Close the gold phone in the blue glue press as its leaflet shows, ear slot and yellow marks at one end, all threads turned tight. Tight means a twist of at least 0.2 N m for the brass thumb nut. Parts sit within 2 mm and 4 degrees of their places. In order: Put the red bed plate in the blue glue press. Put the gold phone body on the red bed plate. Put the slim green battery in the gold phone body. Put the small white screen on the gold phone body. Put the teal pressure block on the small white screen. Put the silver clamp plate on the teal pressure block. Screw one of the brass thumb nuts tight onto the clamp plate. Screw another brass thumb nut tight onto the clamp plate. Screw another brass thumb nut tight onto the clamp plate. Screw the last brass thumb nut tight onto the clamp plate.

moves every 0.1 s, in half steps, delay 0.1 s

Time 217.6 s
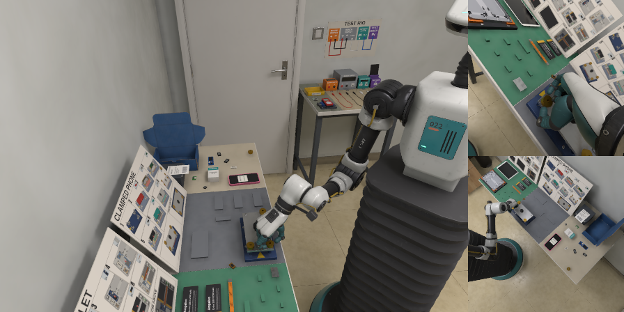C533 R519697416499600500420500440020t517523606i517571608m507544574r490540566l479539560e594668484

R498498501499392498500
R500496497499392498500
R500494494499400498500t501506500i501494500
R502494493497432500500t501512500i502488500
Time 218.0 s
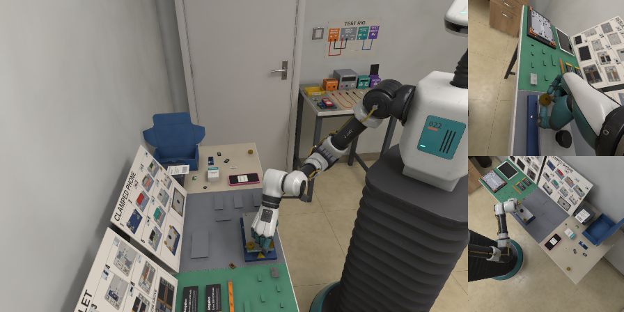C533 R518697417500600501470501405020t517523606i517571608m507544574r490540566l479539560e579660496

Ri501489500
Rt500503500i500500499
Rt500506495i501492494m500500499r500501498l500500499
Rt502515491i504483489m500500497r500500497l501500497
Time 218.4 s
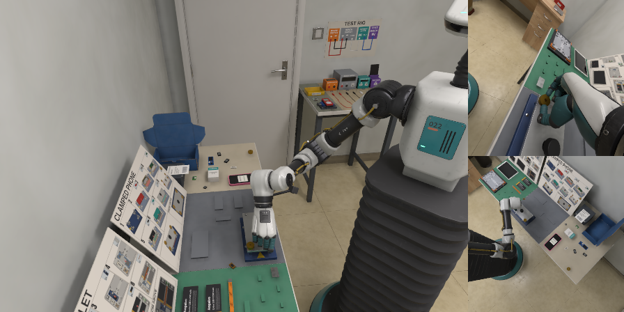C533 R518697416500600500499500400012t517528608i517566609m507544574r490540566l479539560e572656496

R502498499500504500500t503521488i505477485r500500497
R504498499502528499500i504478486m500500497r500500497l501501497
R506498500500558500500t502524488i503475485m500500497r500500497
R506498500500576500500t503522489i504477487m500500497r500500497l500500498
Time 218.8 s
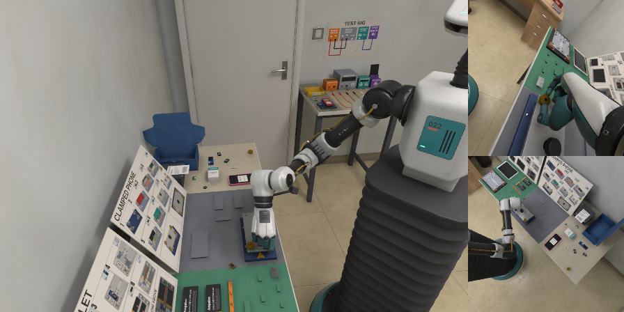C533 R518697416500600500488500401011t516529606i518565608m507544570r490540562l479540556e576658496

R504498499501580502500t506524487i505476485m500500497r500500497l500500498
R504500499501582502500m500500497l500500498
R503500500501584502500t512524486m500500497r500501497l500501498
R500500500500584500500m500500497l500501498
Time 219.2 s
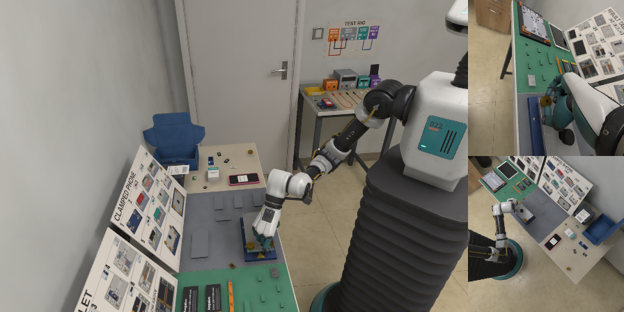C533 R519697416500600500440500420010t507530606i519565608m507544566r490540559l479540553e590666488

R501500502500578500500
R501500502501554502500t518524486m500501498r500501499l500501499
hold
Rt522524485r499501499
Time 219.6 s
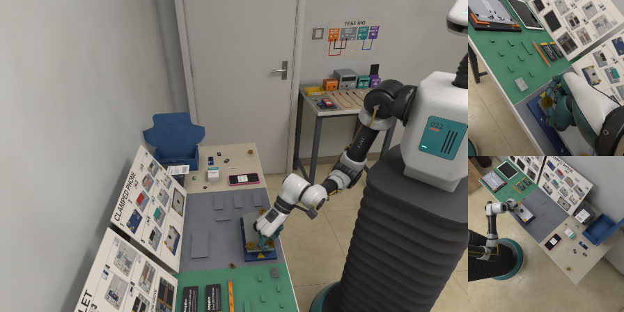C533 R519697415500600499413500450008t502531606i520564608m507544563r490541557l478541552e599671477

hold
R500500506
Rt512513495i501487493r500501500
R500500506500506500500t500499500i500499500r501500500
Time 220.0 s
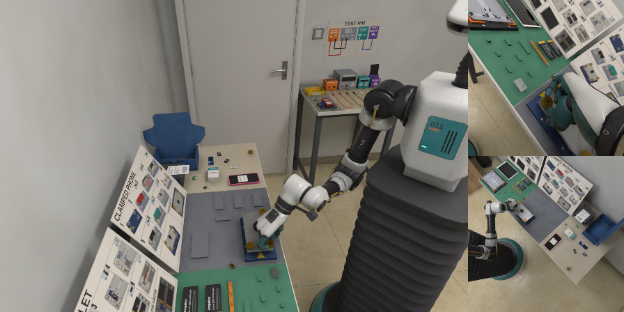C533 R519697415500600500413500451008t502531606i520564609m507545563r490542556l478542551e599671476

Rt499497500i499502500
Rt498495501i499504500
Rt503492501i499508499m500499503r500499502l500499501
Rt510495501i499507499m500499507r500497503l501498505
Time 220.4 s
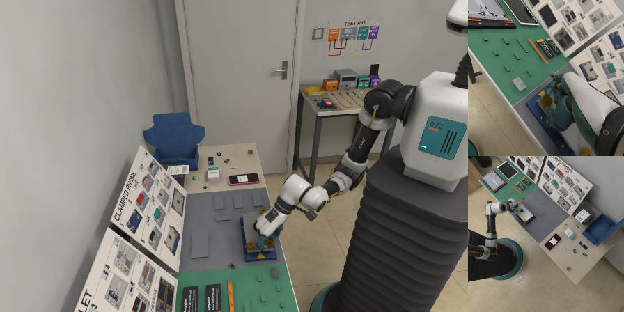C533 R519697417500600500411500454016t501526607i520568608m507544563r491541557l478542552e600671476

Rt512498499i498503499m500498507r499499506l500499503
Rt510500499m500500506l501498503
Rt506500499m500500505r500500503l501498503
Ri499499500r500500502
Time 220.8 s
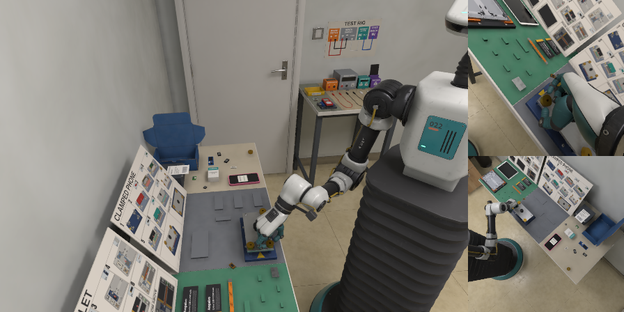C533 R519697416500600500411500454019t514523606i518572607m507543571r490540562l479539556e600671476

Rt502500500r500500502l500500502
Rr500500502
Rr500500502l500500501
R502498499500492500500l500500501
R497498500500460500500
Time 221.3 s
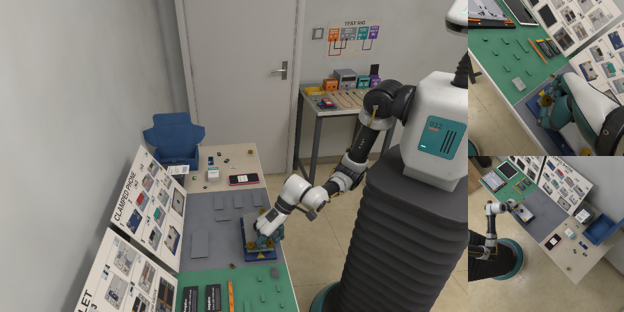C533 R519697416500600500412500452019t517523606i517571607m507543574r490540566l479539559e600671477

R493496504500422500500
R494496505500400500500
R498496501500392500500
R500498494499392498500
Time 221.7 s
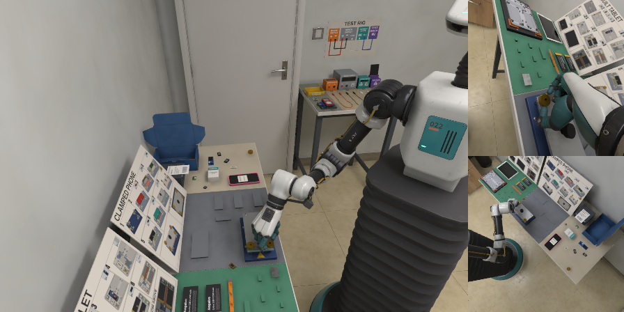C533 R518697417500600501454500411019t517523606i517571607m507543574r490540566l478539559e583662494

R501496492499400498500t501506500i501494500
R500494494499434498500t501512500i501488500
R502494496497468500500i502489500
Rt500505499i501497498
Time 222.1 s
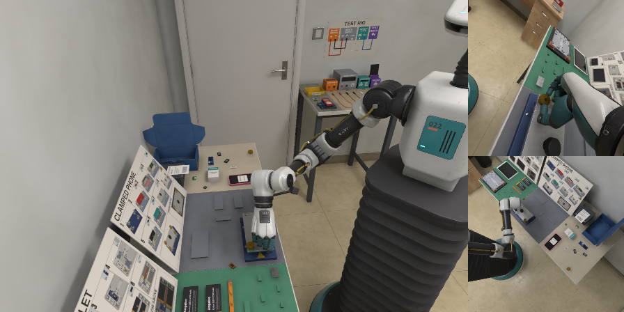C533 R517697416500600500499500400011t517528608i517565609m507543574r490540566l478539559e572656495

Rt500510494i502489492m500500498r500501498l500501498
Rt502519488i504481486m500500497r500500497l501500497
R502498499500506500500t502516491i504482489m500500497r500500497l501501497
R503496500500530500500t502518491i504481490m500500497r500500497l501501498
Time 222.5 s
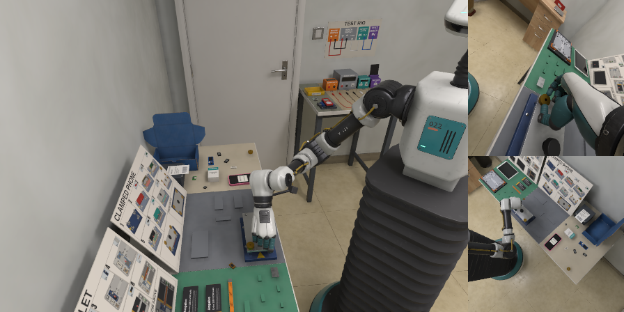C533 R518697416500600499500499400010t517529606i518565607m507543571r490540563l479539557e572656496

R503496500500558500500m500500497r500500497l501501498
R504496502500576500500t503521489i504479488m500500497r500500497l500500498
R506498500500582500500t505523487i505477486m500500497r500500497l500500498
R506498498501582502500t507524486i505476485m500500497r500501497l500500498
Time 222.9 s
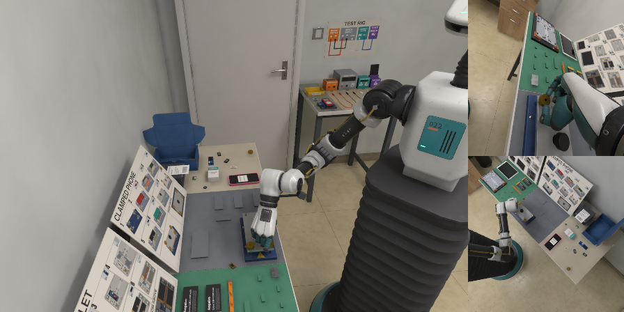C533 R518697417500600499457500410010t511529606i519564608m507543567r490540559l479540554e582661495

R506498498501582502500m500500497l500501498
R507498496500582500500t512524486r500501498
R507498496500576500500m500501498l500501499
R510498494500552500500
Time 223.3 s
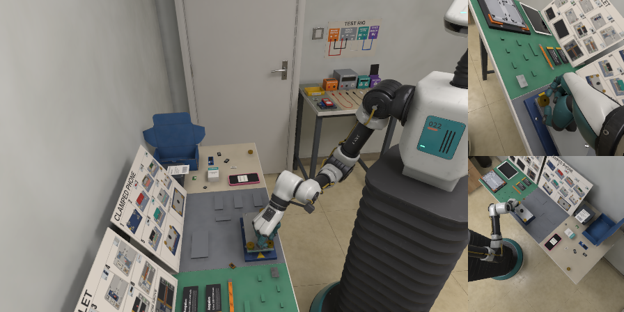C533 R517697417500600499420499440008t508530606i518562607m507543564r490541557l479541552e593668485

R512498492502524499500i504479486m500501499r499501499l500501499
Rt515523485i504479487
R510500494500502500500
Rt516523484r500501499
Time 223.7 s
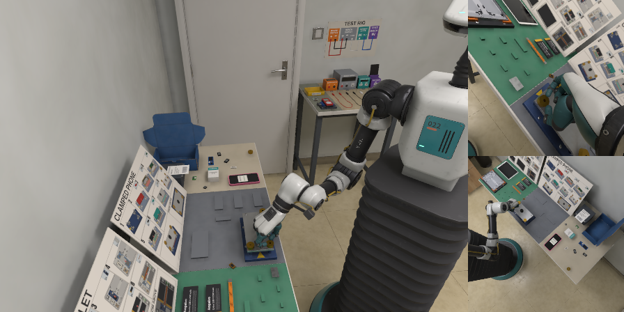C533 R517697417500600500412500453007t507532607i519562608m507545563r490542556l478542551e599671477

hold
hold
R511500491t510512495i502488494
Rt500499500i500499500
Rt500497500i500502500
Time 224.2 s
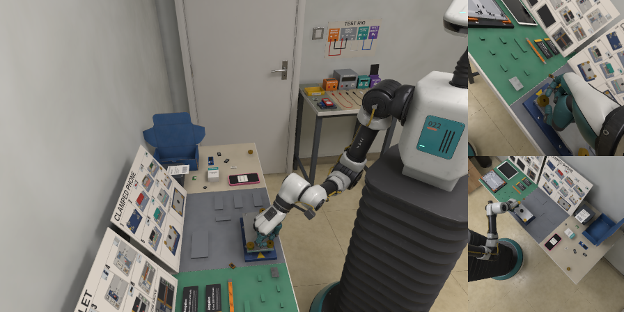C533 R518696417499600500411499454007t507532607i519563608m507545563r490543555l478542551e599671477

Rt499495501i499504500
Rt502491500i499507499m500499503r500498502l500499501
Rt507492500i498507499m500500506r500499503l501497503
Rt509496499i499504499m500500506r500499507l500499504
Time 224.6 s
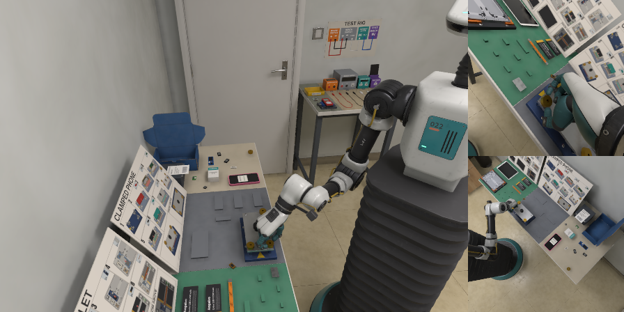C533 R519697416500600500411500454019t509523607i518571608m507544566r490541557l478541552e600671476

Rt507500499i499500500m499500506r500499506l500499503
Rm499499505r500500503l501499505
Rr500500502
Rm500500502r500500502l501500504
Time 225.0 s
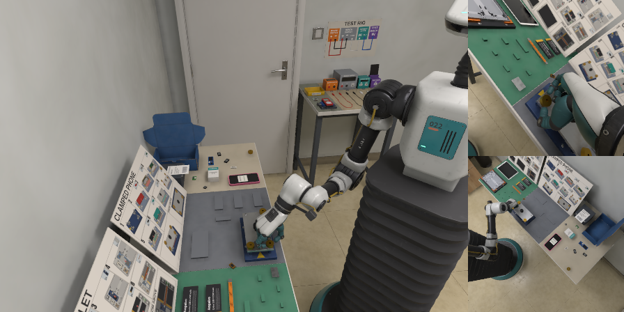C533 R519697416500600500411500454019t516523606i517571608m506543573r490541563l479539558e600671476

Rt501500500r500500502l500500502
Rr500500502
R500498500500494500500
R498500501500460500500
R496500501500422500500
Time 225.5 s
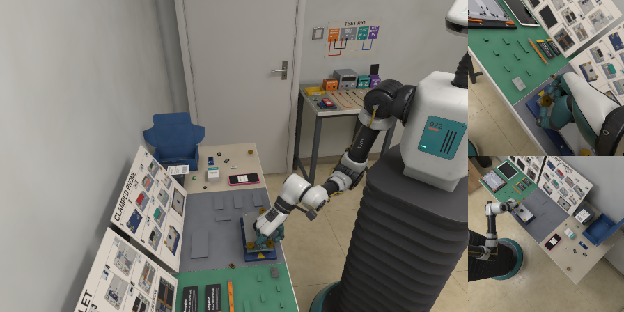C533 R519697416500600500413500451019t517523606i517571608m506544574r490540566l479539560e599671477

R496498501500398500500
R499498498500394500500
R502496496500392500500
R502496493499400498500t501506500i501494500
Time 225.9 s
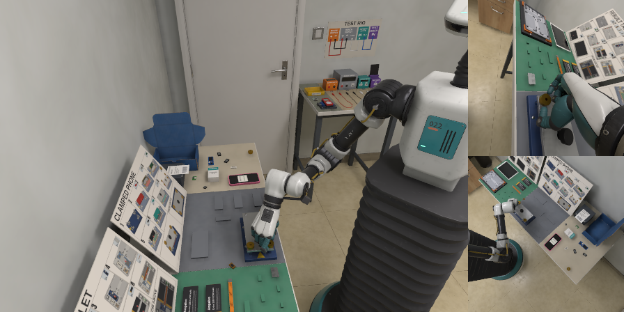C533 R518697417499600501462500408019t517523606i517571608m506544574r490540566l479539560e584662494

R500494494499434498500t501512500i502488500
R502496496499470498500i501489500
Rt500505499i500497498
R503498500t500510494i502489492m500500498r500500498l500501498
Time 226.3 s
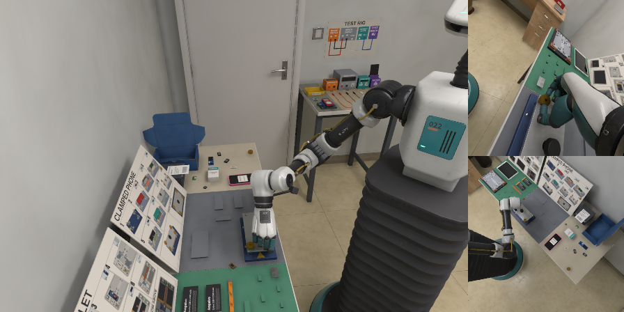C533 R518697416500600500499500400011t517528608i517565609m506544574r490540566l479539560e572656495

Rt502519489i504481487m500500497r500500497l501500497
R502498499500504500500t503521488i505478485m500500497r500500497l501500497
R504496499500530500500t502522488i504476485m500500497r500500497l501500497
R506496500500558500500t502524487i504475485m500500497r500500497
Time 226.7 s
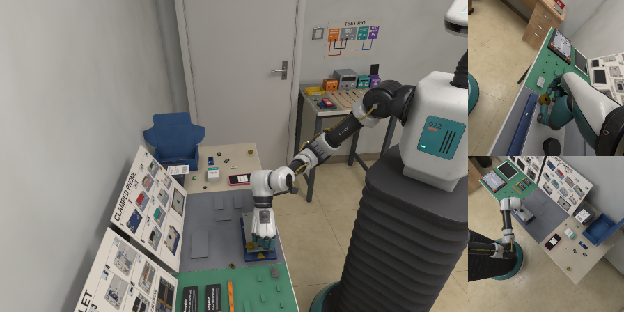C533 R518697416500600500493500400011t517529606i519565608m506544570r490540562l479539556e574657496

R506498500500576500500m500500497r500500497l500500498
R504498499500580500500i504475484m500500497r500500497l500500498
R504498499500580500500
R504498499501582502500t511524486m500500497r500501498l500501498
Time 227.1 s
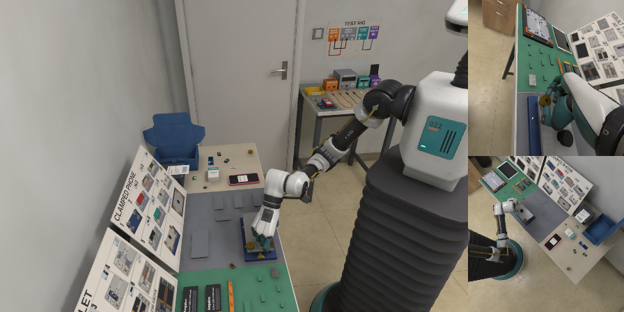C533 R518697416501600500450500413010t509529607i519564609m506544567r490540559l479539554e583662494

R504500499501582502500
R504500499501578502500t516524485m500501497r500501498
R503500500501552502500
Rt520524485r499501499l500501499
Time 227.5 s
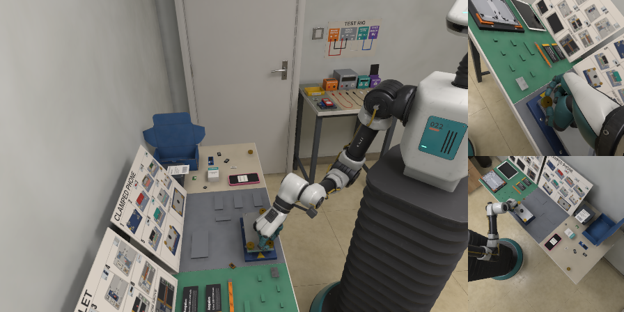C533 R519697415500600499413499450008t502531606i520563609m506545563r490541557l479540552e599671477

hold
Rt523524484r499501499l500501499
hold
Rt512514494i500486492
Rt500499500i500499500r500500501
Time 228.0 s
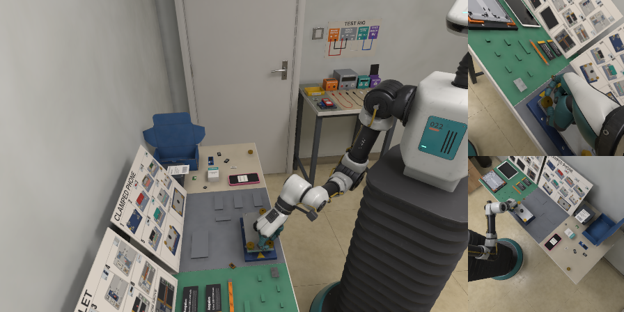C533 R519697415500600500412500452008t502531606i520564609m506545563r490542556l478542551e600671476

Rt500497500i500502500l500500501
R500500506t499495501i500504500
Rt503492500i499508499m500499503r500500502l501499502
Rt509495500i499507499m500499506r501498503l500499502
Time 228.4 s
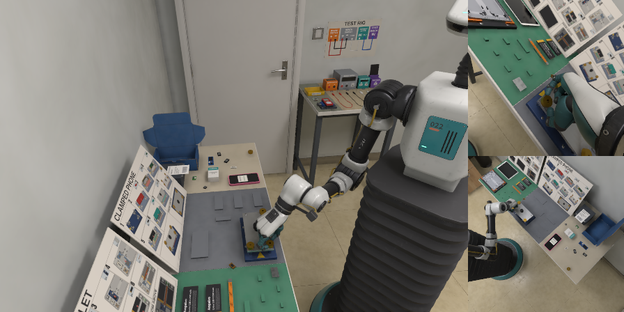C533 R519697416500600500412500453012t501528607i520566609m506545563r490542557l478542552e600671476

Rt512497500i497503499m500500506r501497504l501497504
Rt510500500m500500506r500499506
Rt506500500i498499500m500500505l501499503
Rt504500500m500500504r500501503
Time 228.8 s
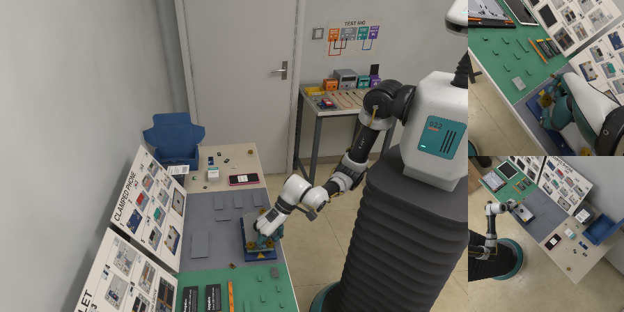C533 R519697416500600500412500453020t514523607i517572608m506544571r490540563l479539556e600671476

Ri500499500r500500502l500500502
hold
Rl500500502
R500492497t500497500i500503500
R500470500
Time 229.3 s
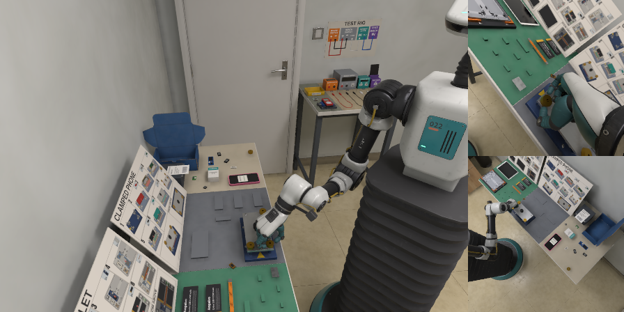C533 R519697416500600500412500453019t517523607i517571608m506544574r490540566l478539559e600671476

R498446504498504501500
R491430523492510506500
R483432545488520513500
R476454570484528521500
